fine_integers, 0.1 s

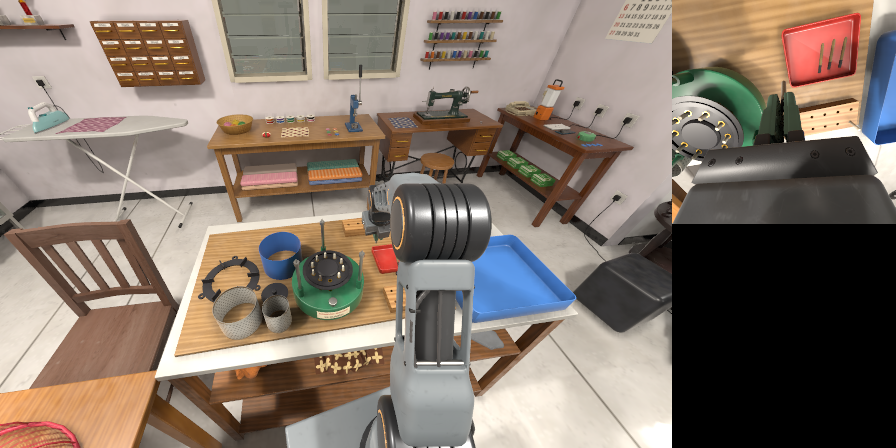R 552 -171 198, 29 -16 -94, -16 -98 11, 6. Base. Camera 21 140 744, 73 -24 -64, -31 -95 0
55177,-17086,19811,29617,-2100,4616,558,0,0,0

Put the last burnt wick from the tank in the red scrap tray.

56781,-21152,16455,28875,-2029,5935,0,-1,0,-1
